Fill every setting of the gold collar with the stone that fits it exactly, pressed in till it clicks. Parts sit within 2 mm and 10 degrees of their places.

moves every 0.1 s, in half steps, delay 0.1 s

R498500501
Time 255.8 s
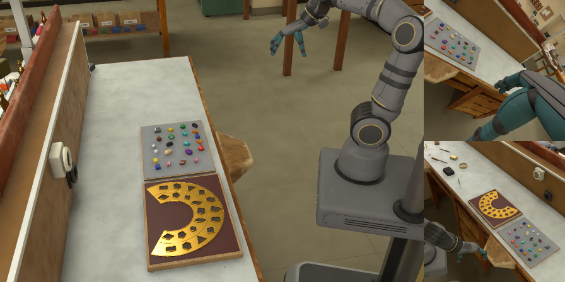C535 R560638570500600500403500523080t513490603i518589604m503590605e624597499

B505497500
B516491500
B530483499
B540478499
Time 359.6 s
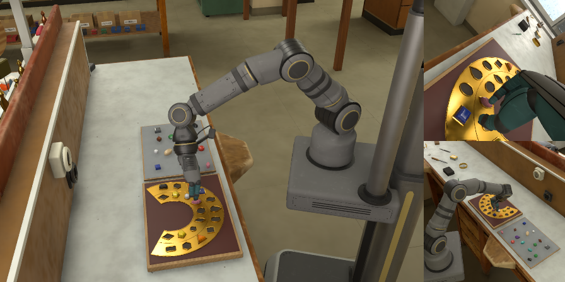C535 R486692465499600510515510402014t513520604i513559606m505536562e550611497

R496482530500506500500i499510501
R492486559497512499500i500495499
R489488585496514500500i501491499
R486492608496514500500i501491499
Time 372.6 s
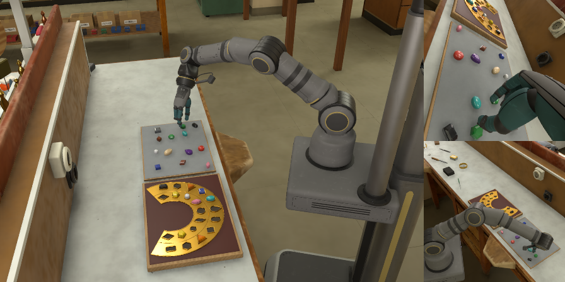C535 R472692558501600501453501412017t513519604i512560606m505536562e538624533

R493516528499508503500
hold
hold
hold
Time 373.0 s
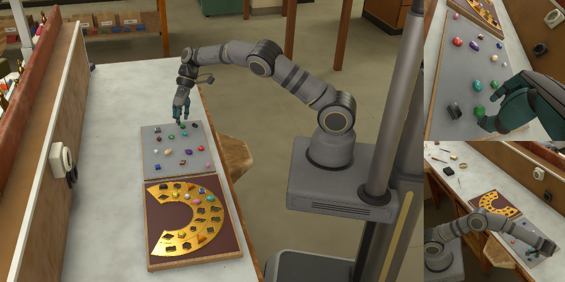C535 R471694562500600500450500413017t513519604i512560606m505536562e537626536

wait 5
R502508499
R502516499
R502524499
R500524500
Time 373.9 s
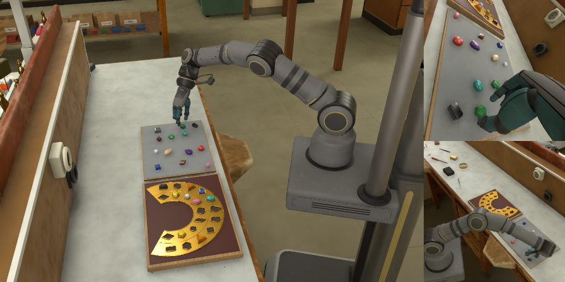C535 R471695562500600500450500413017t513519604i512560606m505536562e537627535

R501520502
R501514502
R501508502
hold
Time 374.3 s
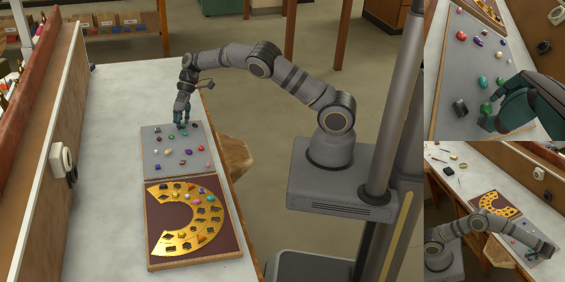C535 R471699562500600500450500413017t513519604i512560606m505536562e537628536

hold
Rt500502500i500495499
Rt500504500i500493499
hold
Rt500504500i501496500
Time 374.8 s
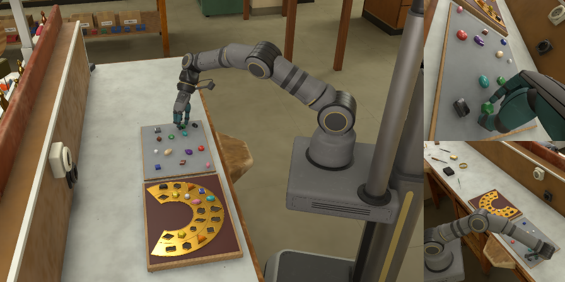C535 R471699562500600500450500413011t513522604i513555605m505536562e536628536

R500500500t500504500i501497500
Ri501496500
Rt500504500i500496500
Rt500501500i500499500
Rt500505498i500496498m500500498
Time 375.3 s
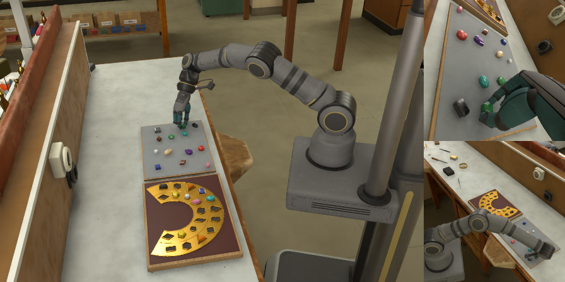C535 R471699562500600500450500413007t513524605i513553605m505536562e537628536

Rm500500497
Rt500507498i501494498
Ri501494499m500500497
hold
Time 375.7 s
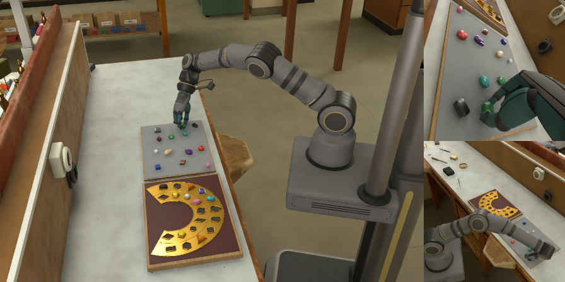C535 R471699562500600500450500413006t513526604i513552605m506536559e536628536

Rm500500497
hold
hold
R500482500
R501464497t501506499m500501499
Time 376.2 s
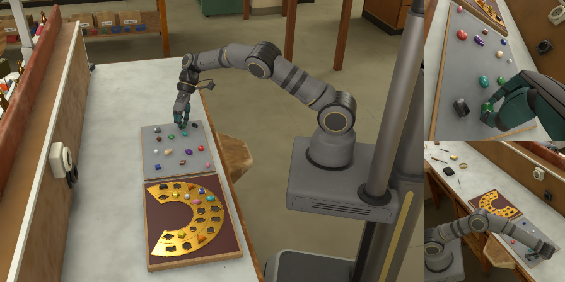C535 R471699562500600500450500413006t513525604i513552605m506537556e537628536

R500454487500498500500
R501458469500496500500
R500466443500494500500
R500470419500494500500e513458448
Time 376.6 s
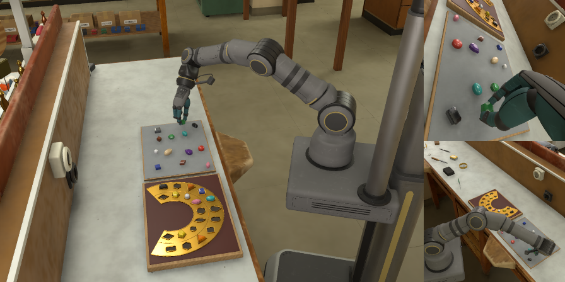C535 R471692558500600500451500413007t513525604i513552605m506537555e539623533

R502478395500494500500e517456437
R501488378500494500500
R501496369499492498500
R502498367499492498500
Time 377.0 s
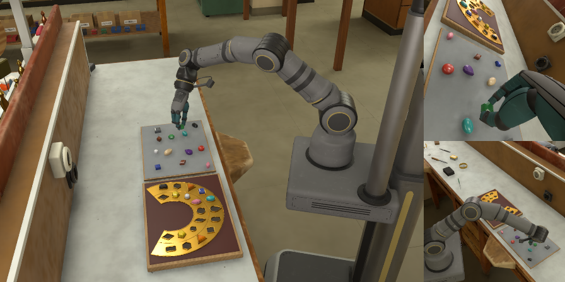C535 R472689540500600501454500411007t513525604i513552605m506538555e542615522

R502498367499492498500
R502500367498492501500
R502500367498492501500
R502500367500494500500
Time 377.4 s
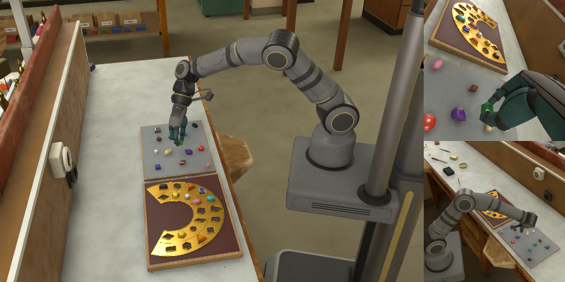C535 R472689519500600500458500409007t513525604i513552605m506538555e546611515

R502500367500494500500e515490451
R501504369500494500500
R502508380498492501500
R501512398500492500500
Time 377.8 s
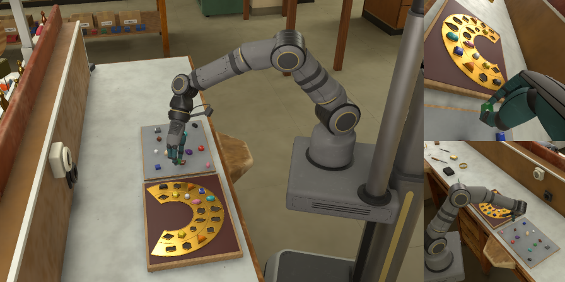C535 R472689493500600500462501407007t513526604i513552605m506538555e549609505

R502512424
R501510449500496500500
R501506473
R500504491498498501500
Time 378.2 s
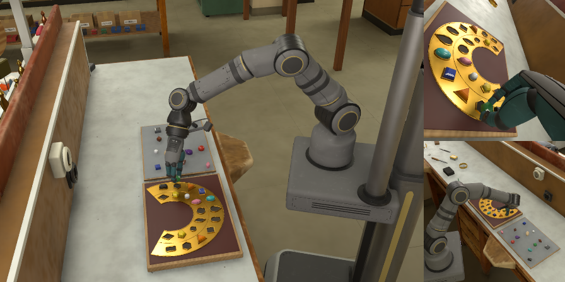C535 R472691479500600501465501406007t513526604i513552605m506538555e549610502

hold
hold
hold
hold
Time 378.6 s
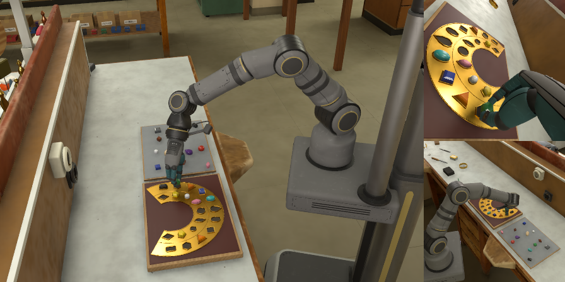C535 R472692479500600500466500406007t513526604i513552605m506538555e548610502

hold
R499498503
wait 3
R500504504498500501500
R500508504496502502500
R500512504
R501514502496502500500
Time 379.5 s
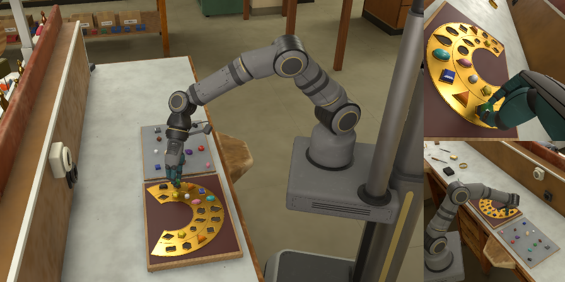C535 R472693479500600499465499406007t513526604i513552605m506538555e548611503

R501514502
R500512500
hold
hold
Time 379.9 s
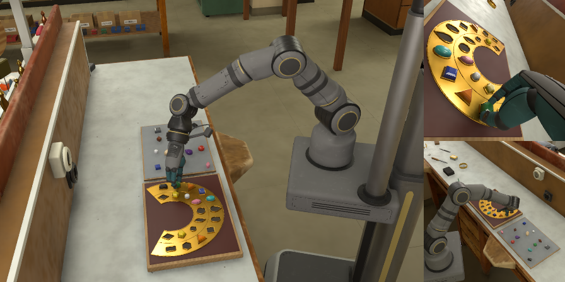C535 R472695479500600497465497406007t513526604i513552605m506538555e547611503

hold
Rt500503499i500497499
R499498503t501500500i500499500
Rt500499500i500501500
R499496503t500498500i500502500
R501494502t500498500i500502500
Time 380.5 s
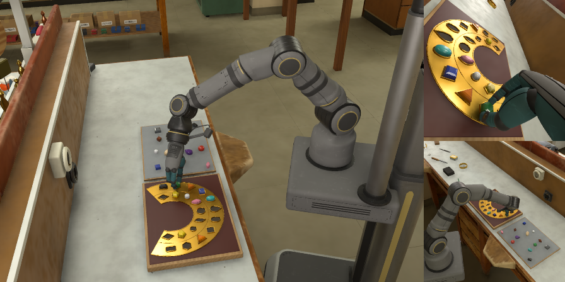C535 R472695479500600497465497406009t513524604i513554605m506538555e547611503

R501492502503500501500t500497500i500503500
R501482502508500498500t500497500i500504500m500500501
R501472502514500496500m500499504
R502474514517500494500t500498500m500500505
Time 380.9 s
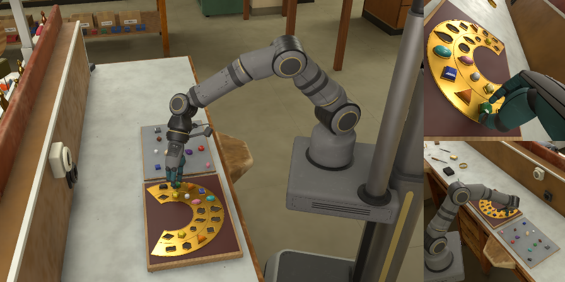C535 R472693479500600500465500406013t513521604i513557605m506537556e548610502

R506486528519500493500i500501500m500500505
R506496528513500494500m500499503
Rm500500502
hold
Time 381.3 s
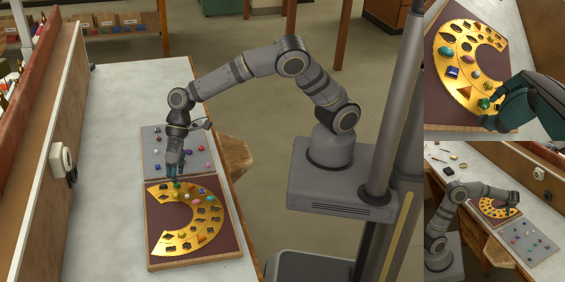C535 R473691483504599509465510407015t513520604i513559605m506536561e549610502

hold
hold
R499504503
R499508503
R499514503
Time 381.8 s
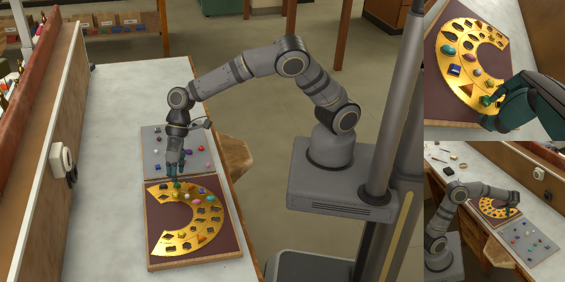C535 R473691483504599510465510407015t513520604i513559605m506537562e549610502

R501516502
R501518502
R501520502
R502522504i500502501
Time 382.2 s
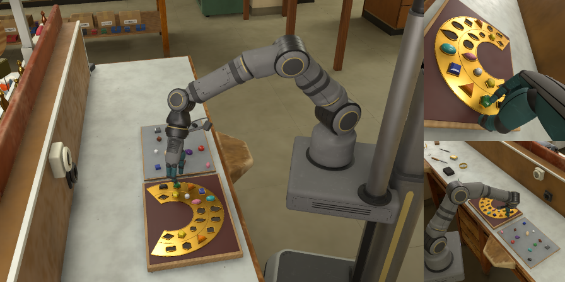C535 R473692483503600509465509407014t513520604i513557605m506537562e548611502

R502524504
Ri499504501
Ri499505501
Ri499506502
Ri500507502
hold
R501520506t500502500i500504502
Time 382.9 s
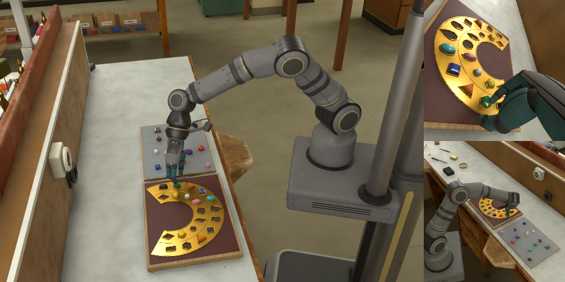C535 R473692483503600508465508407014t513520604i513556604m506537562e548611502

R503504505t500504500i500501501
R502486508t500506499i500497500m500500497
R495482518504506498500t500506499i500496500
R486480531500514500500t500498500i500501500m499500501
R474486554496522502500m499500502e494500507
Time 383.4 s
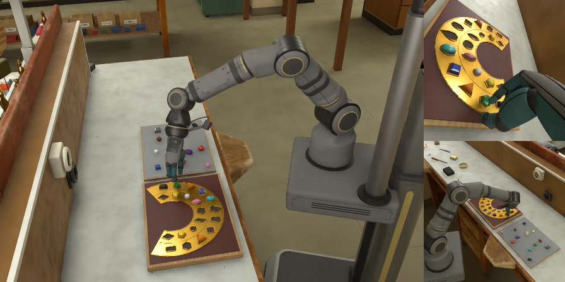C535 R472691484504599509463510407007t513526604i513554605m506537560e549610502

R464490574495528503500
R452494595495532503500m500500501
R446498611495534503500
R440500618495534504500
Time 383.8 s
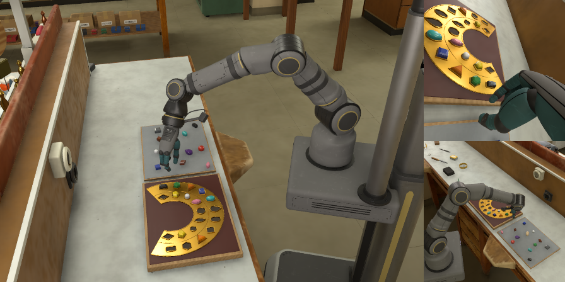C535 R466689497504600506448507415013t513521604i513557605m505537562e545612506

R443506619495532504500
R447512609496532506500
R455520594496532506500
R467522571496528506500
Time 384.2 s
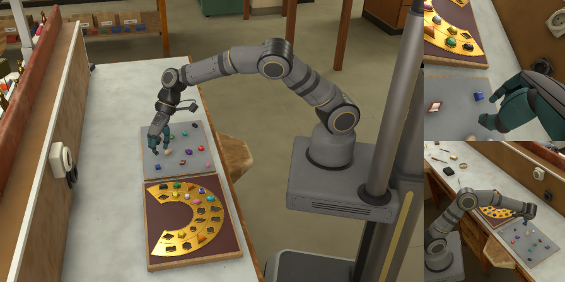C535 R456690517503600502432503427013t513521604i513557605m505537562e539618513

R478522548495524504500
R489516525
R494506511499508503500
hold
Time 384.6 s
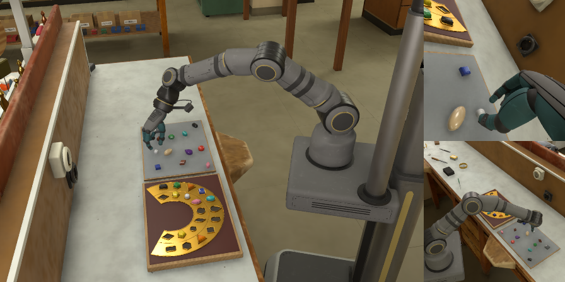C535 R452694525501600500423500436013t513521604i513557605m505537562e537620515

hold
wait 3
R502500499
hold
hold
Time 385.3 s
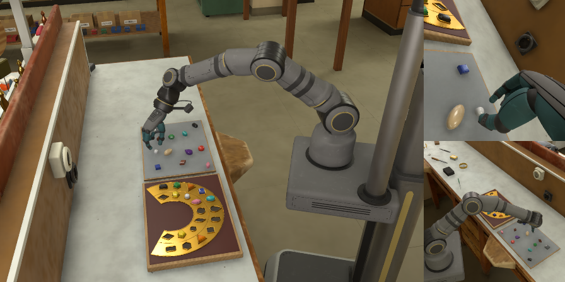C535 R452694525500600500423500437013t513521604i513557605m505537562e538620515

R500500500
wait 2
R501508502
R501516502
R501524502
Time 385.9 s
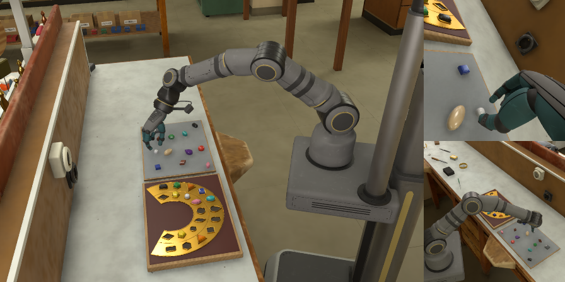C535 R452695525500600500423500437013t513521604i513557605m505537562e537620515

R501524502
R501520502e493512494
R501514502e493510494
hold
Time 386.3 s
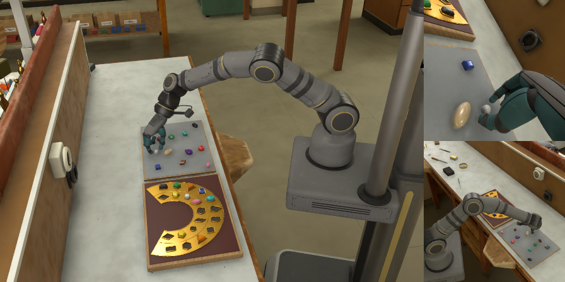C535 R452699525500600500423500437013t513521604i513557605m505537562e536622515

hold
Rt500501500
Rt500505499i500496499m500500499
Rt500506499i500495499m500500497
hold
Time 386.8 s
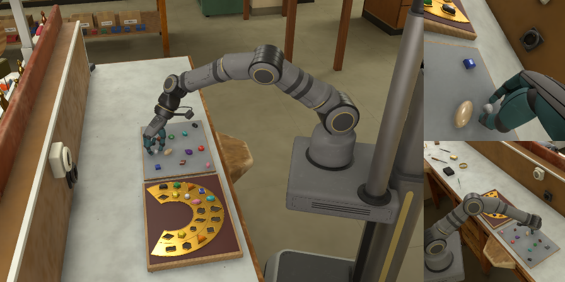C535 R452699525500600500423500436008t513525604i513554604m505537561e536622515

Rt500503500m500500497
Rt500498501i500502501m500500503
Rt500501501i500500501
Rt500502501i500499501m500500503
Rt500503500i500497500
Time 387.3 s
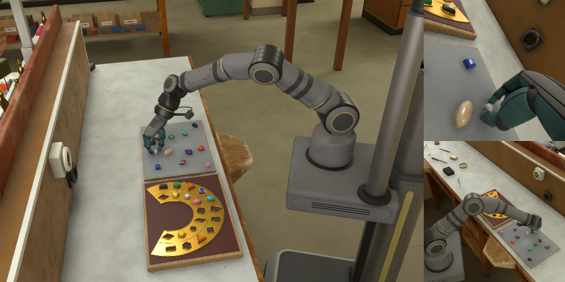C535 R452699525500600500423500436006t513527604i513554605m505537562e536622515

Rt500505500i500496500
Rt500505500i500495500
Rt500502499i500498499
Rt500505498i501495498m500500498
Rm500500497
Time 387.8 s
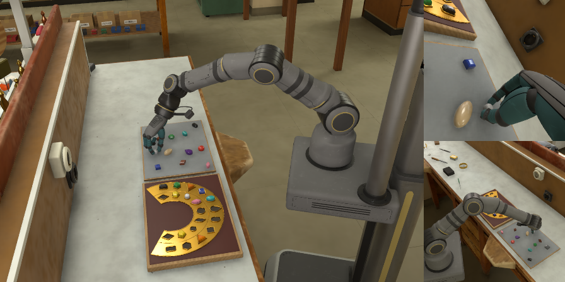C535 R452699525500600500423500436003t513529605i513552605m505537562e536622515

Rt501507498i501494498
Rm500500497
R500498500t500505499i500496499
R500486500m500500497
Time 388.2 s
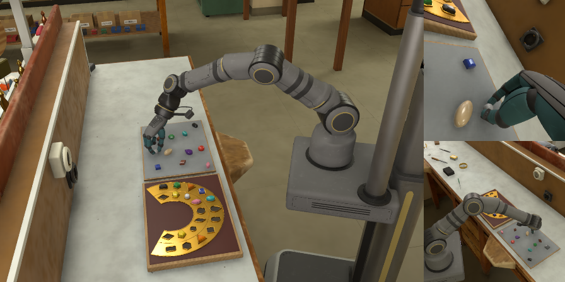C535 R452699525500600500423500436003t513529604i513551605m505537558e536622515

R500466500
R503456492500502500500m500500499
R510458478500504500500
R519466456500506500500
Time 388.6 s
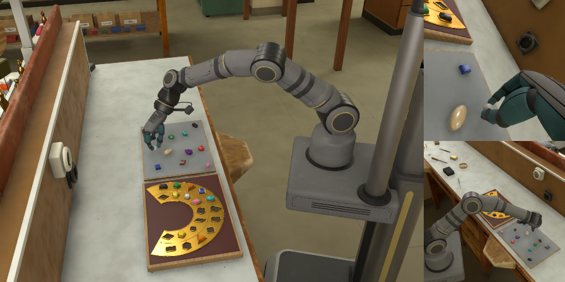C535 R452693523500600500422500437003t513529605i513552605m505537557e538619514

R526468433500508500500
R535476409500510500500
R542486392500510500500
R547494383499510498500
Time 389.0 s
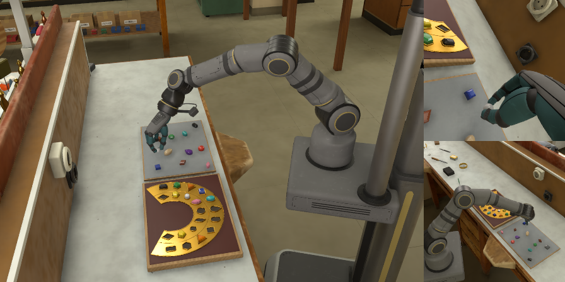C535 R458689509500600500419500442003t513529605i513552605m505537557e547611507

R549498378499510498500t501506499i501495499
R548500376499510498500i501494499e553472458
R548500376500510500500t501507498m500500499e551478458
R546498377500510500500i501493498e547484458
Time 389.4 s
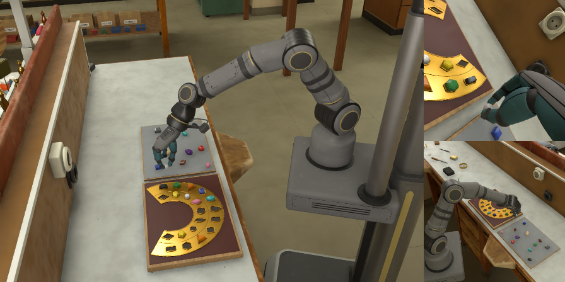C535 R466689487500600500415500447002t513530605i513552606m505537556e556606500

R547498379500510500500e546488461
R549498378500510500500t501506498m500500499e542492458
R549500378500510500500e542498452
R546500377500510500500e540504444
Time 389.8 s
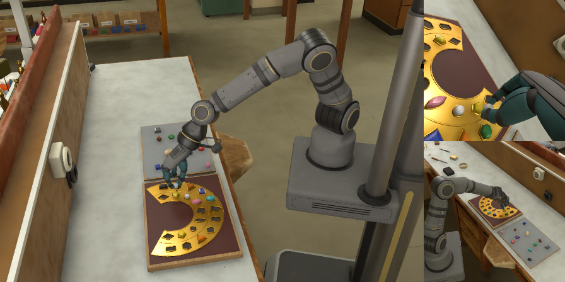C535 R475689465500600500412500452002t513529605i513551605m505537555e564604493

R547504379500508500500t501506498i501495498e541512437
R542506388500510500500i501494498
R539510400498510501500t500504499i500496499
R530512422498510501500m500500501
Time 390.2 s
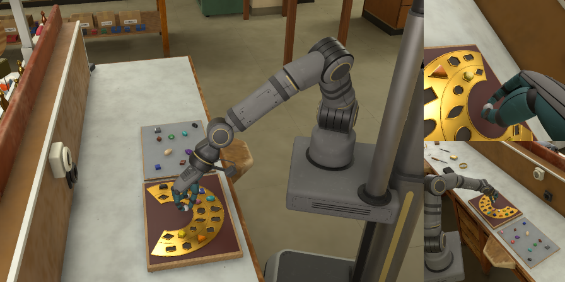C535 R483690445500600500409500458002t513529604i513552605m505537555e571607481

R521512446498508501500
R512508470m500500502
hold
hold
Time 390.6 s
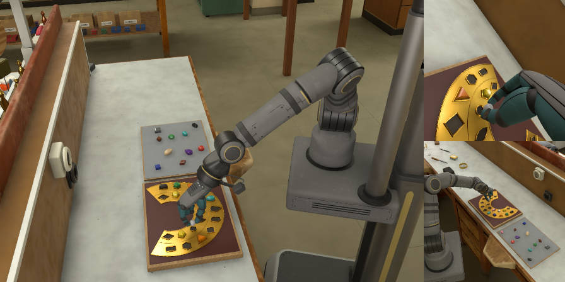C535 R486692437500600500408500461003t513529605i513552605m505537557e574609476

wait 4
R497500504
hold
hold
hold
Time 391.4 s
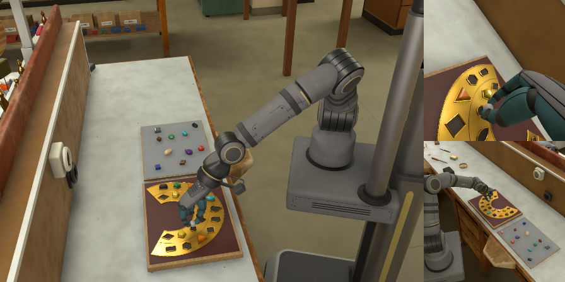C535 R485692438500600500408500461003t513529605i513552605m505537557e574609476

R503504501501498511500
R503510501500498520500
R505514502501498517500
R501514502500498509500
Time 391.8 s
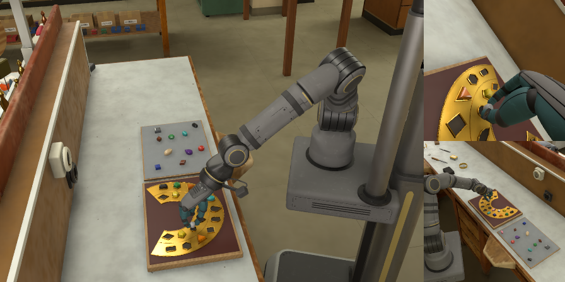C535 R486693438492600500409492460003t513529605i513552605m505537557e575609476

R501512502
R499512503
hold
hold
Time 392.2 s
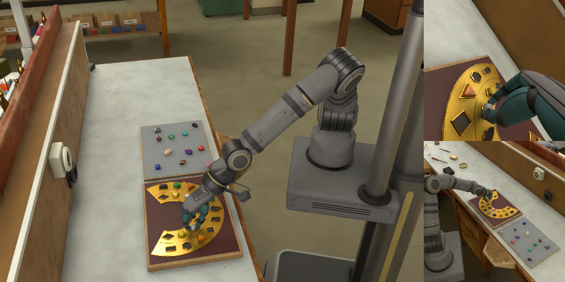C535 R486695438490600500409491460002t513529605i513552605m505537557e574609476

hold
Rt500503499i500497499
R498500501t500501500i500499500
Rt500499500i500501500
R499498503t500498500i500501500
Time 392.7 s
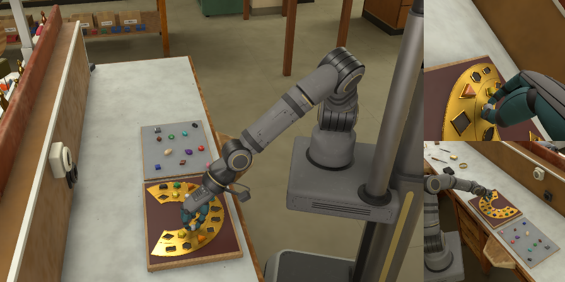C535 R486695437491600500409491460003t513529605i513552606m505537557e574609476

R499496503t500498500i500502500
R499492503501500497500t500497500i500503500
R496480502502500490500t500494500i500505500m500500501
R497472504504500480500t500495500i500503500m500499503
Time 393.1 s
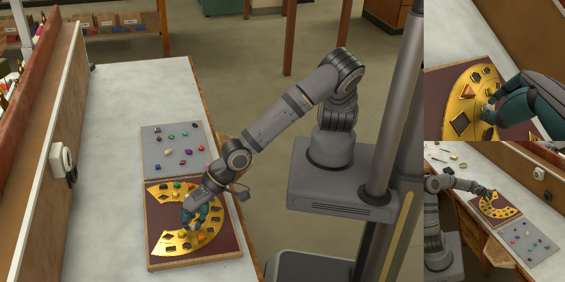C535 R486694437491600500409492459007t513526605i513555606m505537557e574609476

R508474512505500473500
R518486520506500471500m500499503
R519494518505500478500m500500502
hold
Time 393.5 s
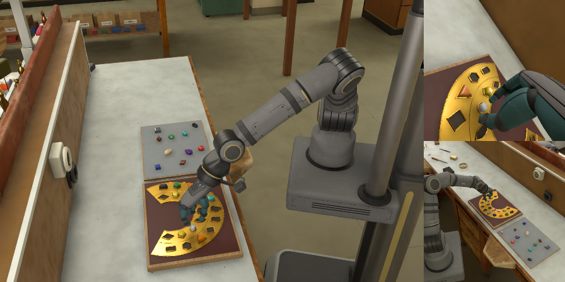C535 R488691439506600504409507459012t513522605i513557606m506536561e574609477

Rm500501501
hold
hold
R499504503
R499508503
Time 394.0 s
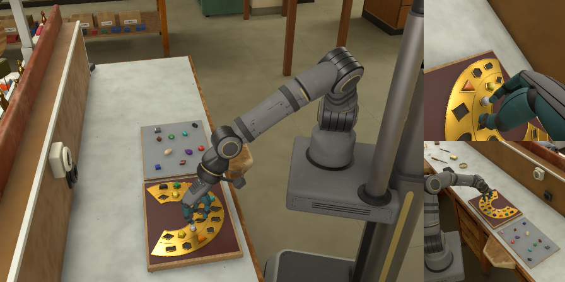C535 R489691440510599504409511459012t513522605i513557606m506537562e574609477

R499514503
R498516501
R498518501
R501520502
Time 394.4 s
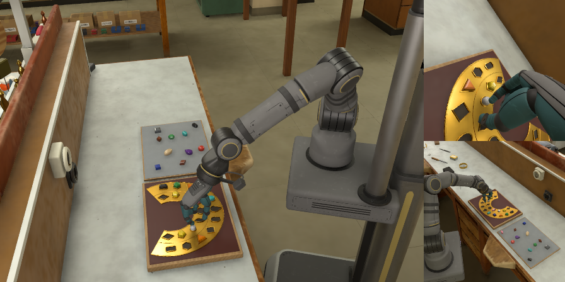C535 R488692440509600504409510459012t513522605i513555605m506537562e573609476

R502522504
R504522503i499504501
R504522503
Ri499506502
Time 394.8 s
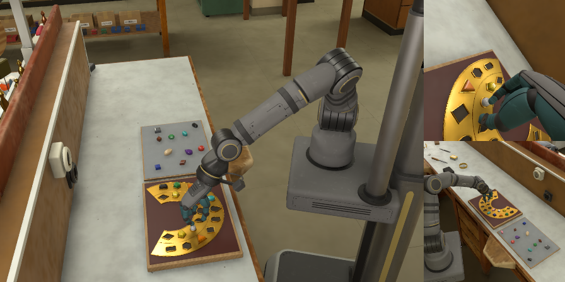C535 R488692440508600503409509459011t513522605i513553604m506537562e573609476

hold
R504522505i499508502
hold
R504518505i499509502
R504502505i499510503
R503486507503502496500i499510503
R503482516501508497500i499510502
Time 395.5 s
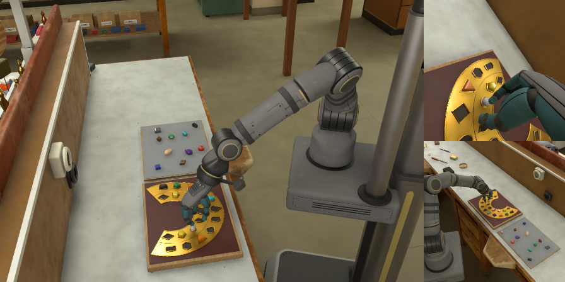C535 R489692440509600504409510460013t513522605i513558606m506537562e573609477

R502482532500514500500e521492501
R505486557499522503500i500497499
R506488579500528504500i500494499
R510492601500532504500i500494499
